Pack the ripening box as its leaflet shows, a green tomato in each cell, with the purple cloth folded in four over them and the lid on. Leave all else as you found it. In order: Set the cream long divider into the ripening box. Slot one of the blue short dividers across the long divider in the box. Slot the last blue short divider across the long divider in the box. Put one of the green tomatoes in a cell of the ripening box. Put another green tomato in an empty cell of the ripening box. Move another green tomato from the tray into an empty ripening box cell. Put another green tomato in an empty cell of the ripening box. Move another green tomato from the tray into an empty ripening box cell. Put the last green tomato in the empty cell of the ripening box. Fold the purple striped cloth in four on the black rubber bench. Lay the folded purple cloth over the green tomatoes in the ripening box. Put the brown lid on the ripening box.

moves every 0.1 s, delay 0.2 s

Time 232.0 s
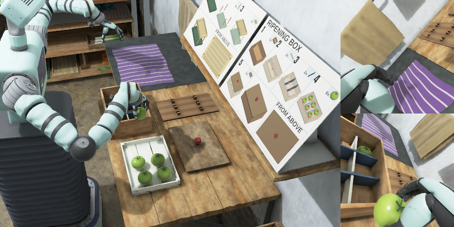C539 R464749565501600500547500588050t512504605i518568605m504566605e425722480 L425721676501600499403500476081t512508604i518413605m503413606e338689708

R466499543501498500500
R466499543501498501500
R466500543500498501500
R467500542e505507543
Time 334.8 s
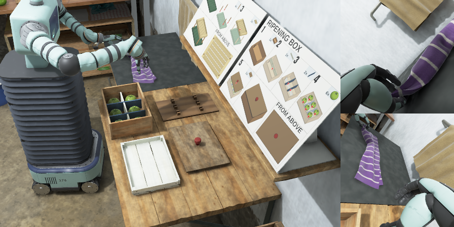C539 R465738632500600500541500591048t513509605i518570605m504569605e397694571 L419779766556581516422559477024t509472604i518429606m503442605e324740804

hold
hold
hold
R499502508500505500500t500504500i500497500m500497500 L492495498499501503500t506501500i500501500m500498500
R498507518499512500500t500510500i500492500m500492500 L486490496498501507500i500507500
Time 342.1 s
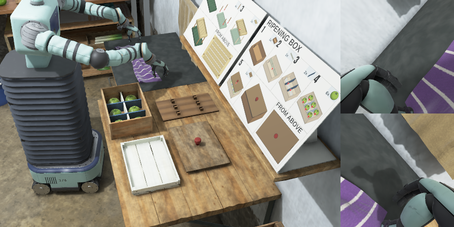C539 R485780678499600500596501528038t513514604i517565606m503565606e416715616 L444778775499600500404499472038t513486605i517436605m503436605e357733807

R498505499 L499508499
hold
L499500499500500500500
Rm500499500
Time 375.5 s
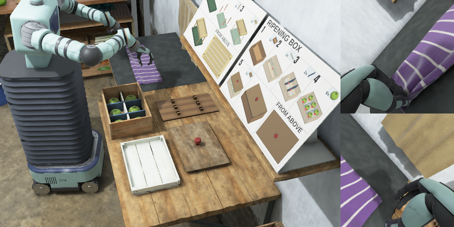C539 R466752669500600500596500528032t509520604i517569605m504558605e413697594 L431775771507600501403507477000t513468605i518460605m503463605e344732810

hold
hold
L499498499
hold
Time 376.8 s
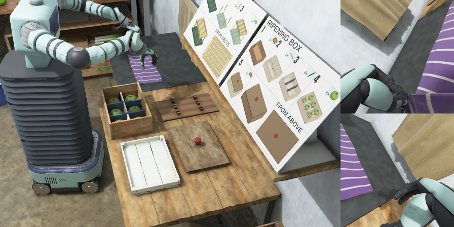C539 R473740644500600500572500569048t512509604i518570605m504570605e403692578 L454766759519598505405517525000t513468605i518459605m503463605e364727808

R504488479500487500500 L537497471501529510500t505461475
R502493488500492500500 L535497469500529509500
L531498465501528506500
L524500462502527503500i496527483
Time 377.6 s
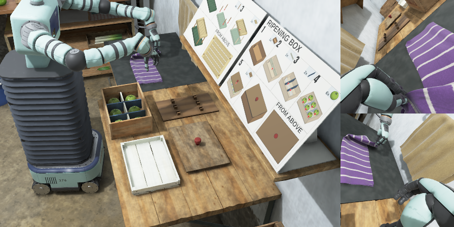C539 R477735634500600501556500583048t512509604i518570605m504570605e402692576 L480767728503600502453500588000t514466604i518458605m503463605e402721777

L501505455503519495500
L496505455504519493500
L489506456505518492500
L484506457505517492500
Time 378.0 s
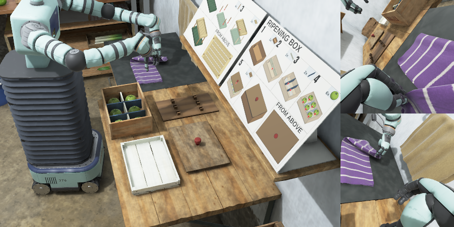C539 R476735633500600501556500583048t512509604i518570605m504570605e402692576 L481770705513599505485497599000t514466604i518458605m503463605e408721759

L480506458506516491500
L477507460506515491500
L474509463506513492500
L471511466505511492500
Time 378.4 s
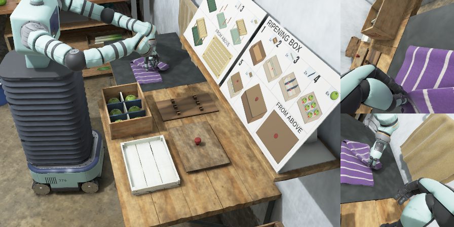C539 R476735633500600501556500583048t512509604i518570605m504570605e402692576 L474773689526596509505489599000t514465604i518458605m503463605e408724752

L468511471504509492500
L471510478504507494500
L479506485503505496500
L487503492
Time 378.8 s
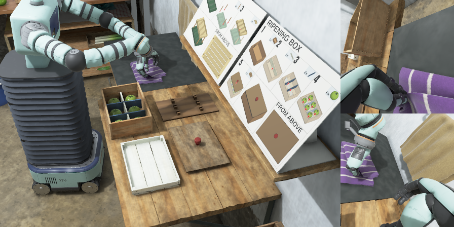C539 R476735633500600501556500583048t512509604i518570605m504570605e402692576 L462779676538592512517480596000t514465604i518457606m503463605e406729749

L494501498500501499500
hold
hold
hold
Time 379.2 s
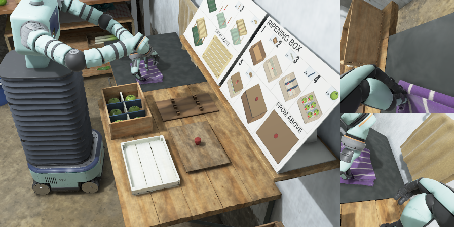C539 R476735633500600501556500583048t512509604i518570605m504570605e402692576 L459780674541591512519479596000t514465604i518457606m503463605e405730749

hold
hold
R499498502 L499498502
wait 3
L498497495
L499495489
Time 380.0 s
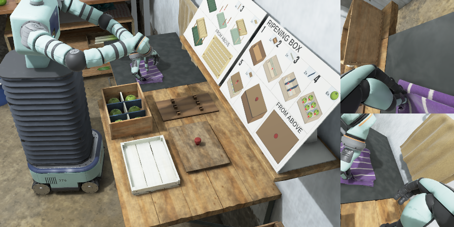C539 R477735634500600501556500583048t512509604i518570605m504570605e402692577 L459780674541591512519479596000t514465604i518457606m503463605e405730749

R498499501 L499498488
L499501491
L499500495
L499499499
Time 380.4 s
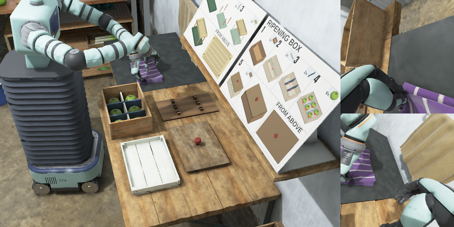C539 R476735634500600501556500583048t512509604i518570605m504570605e402692576 L459780670540591512519479596000t514465604i518457606m503463605e406729745

hold
hold
Lt501478489i498516492m501500498
Lt495510500i499491502m501490501
Lt494519501i499491502m500490501
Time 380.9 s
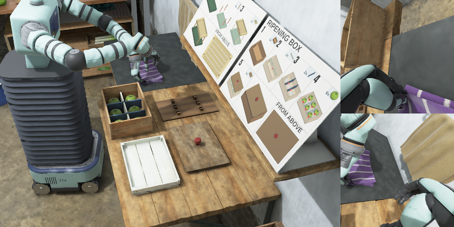C539 R476735634500600501556500583048t512509604i518570605m504570605e402692576 L459780669541591512519479596000t514465604i518457606m503463605e406729744

Lt493519501i499491501m500490500
Li500490500m500490499
Li500490500m500489499
Li500491500m500488501
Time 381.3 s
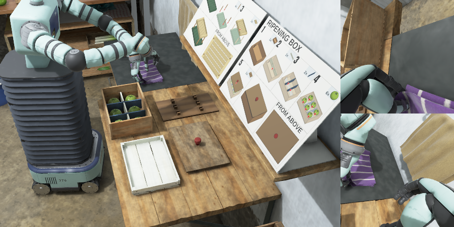C539 R476735634500600501556500583048t512509604i518570605m504570605e402692576 L459780669541591512519479596017t509480605i517448608m504453605e406729744

Li500491499
Li500491499
Li501490498
Li501492499
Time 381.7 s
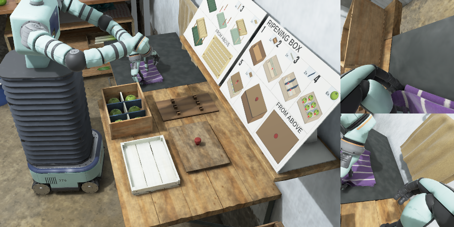C539 R476735634500600501556500583048t512509604i518570605m504570605e402692576 L459780669541591512519479596032t508483604i517436607m504441605e406729744

Li500495499
hold
L498498501
R498499506499498500500 L495492500
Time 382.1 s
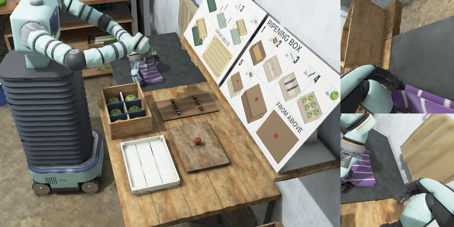C539 R476735634500600501556500583048t512509604i518570605m504570605e402692576 L459780669541591512519479596037t508483604i518427606m504440606e406729744

R496500514499496500500 L490483499
R494502524499492500500 L487476503500498500500
R493504533499489500500 L485473510499494501500
R492506538499488500500 L490477526497488502500
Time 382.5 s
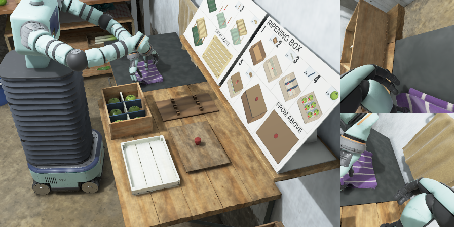C539 R475736639499600500550501587048t512509604i518570605m504570605e404693579 L456774669541591512518479596037t508483604i517427605m504440606e406728747

R491506540499487499500 L496484543495483503500
R491506541499486500500 L500488551494480503500
R491507541499486500500 L501489553494479503500
R491506540500487500500 L501489553494478504500
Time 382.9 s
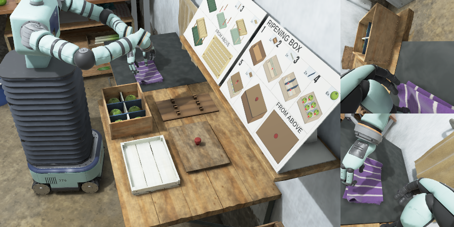C539 R472740656500600498532502595048t512509604i518570605m504570605e410696589 L453766685534593515495486599037t508483604i517427605m504440606e404727764

R491506539500487500500e513505530 L500489552494478504500
R491506540499487500500 L500490552494479503500
R490506540499487500500 L501490552495479503500
R490507540499487500500 L501489552495479504500
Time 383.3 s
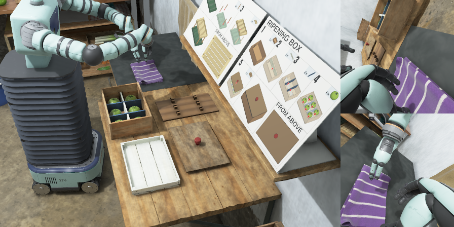C539 R469743674500600497512503599048t513509604i518570605m504570605e416699601 L454762708524596515464494593037t508483604i517427605m504440606e395726783

R491507539499486499500 L501489552495479503500
R491506539500486499500 L501489552495479503500
R491506539500487500500 L500489551494479503500
R491507538499488500500 L500489551494479503500
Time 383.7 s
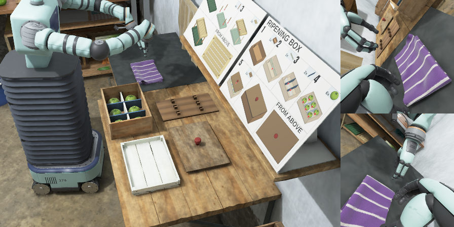C539 R465747692501600496490505599048t513509604i518570605m504570605e419702618 L454758731514598514436499577037t508483604i517427605m504440606e385721798

R490508538499489499500 L501489552495479503500
R490511536500492499500 L500489552495479503500
R490512534500495500500 L500489551495479503500
R490512530 L500489547495480503500
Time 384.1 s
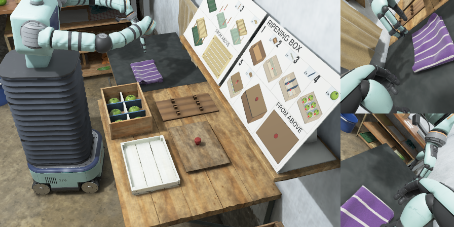C539 R462752709501600495474506596048t513509604i518570605m504570605e419704637 L455754754506600508415501553037t508483604i517427605m504440606e374714808

R491511524500499499500 L500490542495482503500
R493508517 L500492533497486502500
R495504511 L500494521498491501500
R497501505 L500496510499495501500
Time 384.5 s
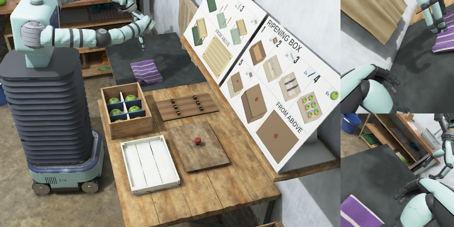C539 R459757721501600494472506596048t513509604i518570605m504570605e415705651 L455750773501600501404500528037t508483604i517427605m504440606e367708813

R498499500 L499497503
hold
hold
hold
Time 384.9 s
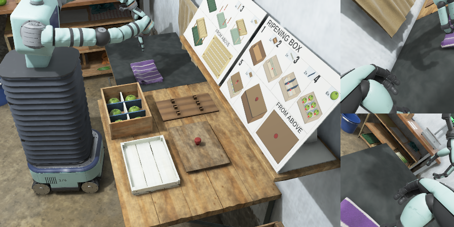C539 R458758722502600494472506596048t513509604i518570605m504570605e415705653 L455750776500600500403500524037t508483604i517427605m504440606e366707814

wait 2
R498498497 L499498497
hold
R498498497
hold
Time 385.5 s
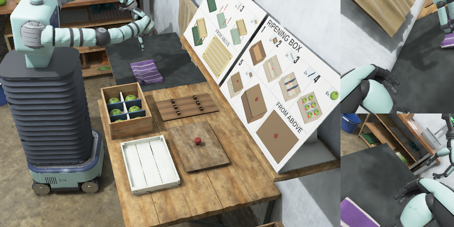C539 R458758722502600494472506596048t513509604i518570605m504570605e415706652 L455750776500600500403500524037t508483604i517427605m504440606e366707814

L499499499
hold
R496498498 L497498498 B502501500
R493498496 L494498496 B504502500
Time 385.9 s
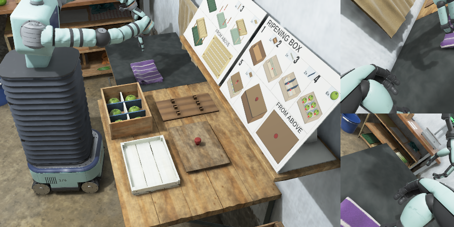C539 R458758722502600494472506596048t513509604i518570605m504570605e415706652 L455750776500600500403500524037t508483604i517427605m504440606e366707814

R492499495e504500486 L493499495 B507503500
R490499494e505500484 L491499494 B509504500
R489499493e504502483 L489498494 B511505500
R487499493e503503483 L487498494 B513506500
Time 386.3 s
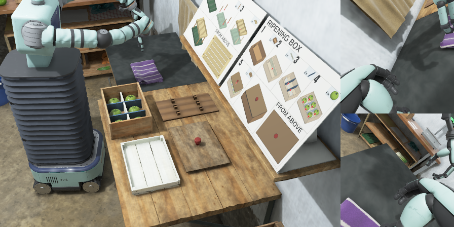C539 R458758722502600494472506596048t513509604i518570605m504570605e420706647 L455750775500600500403500524037t508483604i517427605m504440606e367706816

R486498492e502502484 L487498493 B513506500
R487498492e502502485 L487499493 B512506500
R487498493e502502488 L487498493 B511505500
R488498494e501502491 L489498493 B510504500
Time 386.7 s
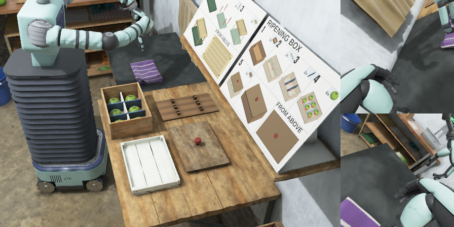C539 R458758722502600494472506596048t513509604i518570605m504570605e426707641 L455750776500600500403500524037t508483604i517427605m504440606e369704820

R491498495e500501494 L492497495 B508504500
R494499496 L494498496 B506503500
L496498498
R498498498
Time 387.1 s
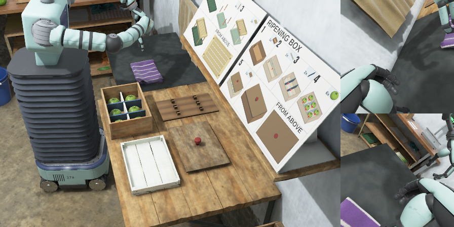C539 R458758722502600494472506596048t513509604i518570605m504570605e430707639 L455750776500600500403500524037t508483604i517427605m504440606e371703823

hold
hold
hold
hold
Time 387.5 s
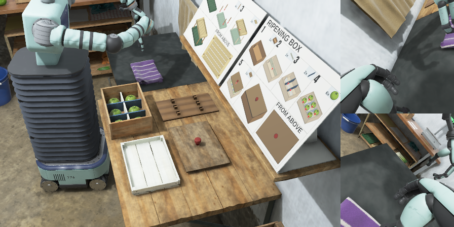C539 R458758721502600494472506596048t513509604i518570605m504570605e431707639 L455750775500600500403500524037t508483604i517427605m504440606e371703823

R500508498
R500519495
R500530493
R500537493501501500500
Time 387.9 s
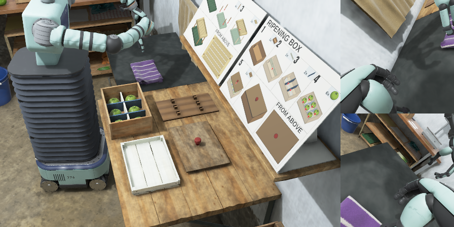C539 R458763721502600494472506596048t513509604i518570605m504570605e430710639 L455750776500600500403500524037t508483604i517427605m504440606e371703823

R500537494
R499532496
R499523498
R499514499
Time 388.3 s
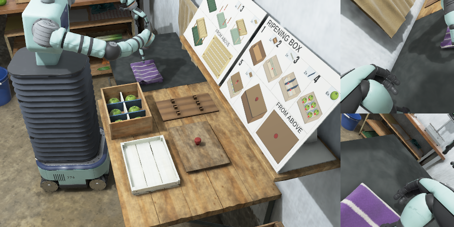C539 R459779719501600495473505596048t513509604i518570605m504570605e427719640 L455750775500600500403500524037t508483604i517427605m504440606e371703823

R499505499
hold
hold
hold
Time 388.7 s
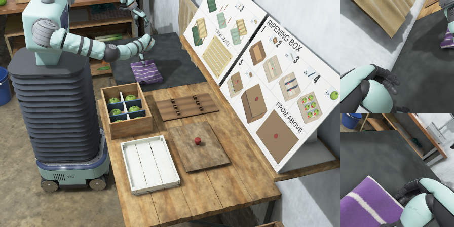C539 R459782719501600495473505596048t513509604i518570605m504570605e426722641 L455750775500600500403500524037t508483604i517427605m504440606e371703823

Rt500506500i500495500m500495500
hold
hold
R499500498t500505500i500495500m500495500
Rm500495500
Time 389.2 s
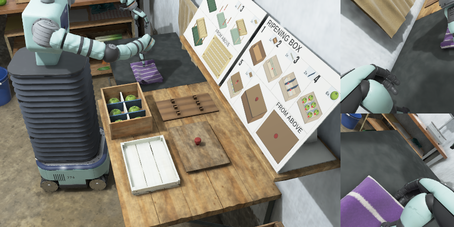C539 R459782719501600496473505596042t513512604i518569605m504565605e426722641 L455750776500600500403500524037t508483604i517427605m504440606e371703823

Rt500504500
Rt500504500m500495500
Rt500504500i500495500m500495500
Rt500504500
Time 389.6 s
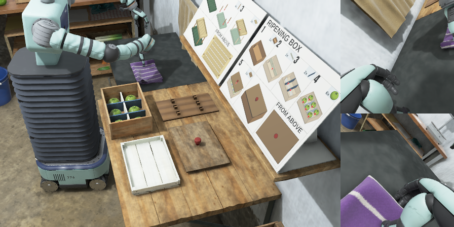C539 R459782719501600496473505596037t512515604i518568605m504560605e426722641 L455750775500600500403500524037t508483604i517427605m504440606e371703823

Rt500505500i500499500m500495500
R499501498m500495500
Rt500505500m500495500
Rt500506500i500499500m500495500
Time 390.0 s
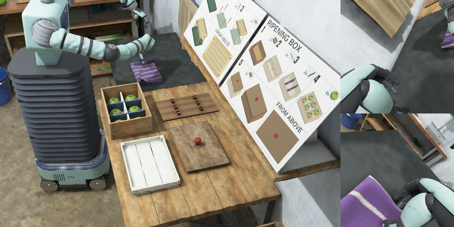C539 R459782719501600495473505596032t512516605i518568605m504555605e426722641 L455750775500600500403500524037t508483604i517427605m504440606e371703823

R499500499i500499500m500495500
Rt500502500m500495500
Rm500494499
Rm500493499
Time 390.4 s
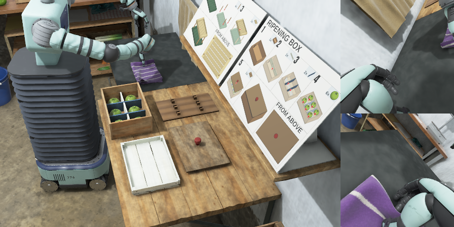C539 R459782719502600495473505596030t512517605i518569605m504550606e426721641 L455750775500600500403500524037t508483604i517427605m504440606e371703823

Rm500493499
Rm500493499
Rm500492499
R499501498m500493499
Rt500505499i500499500m500498499
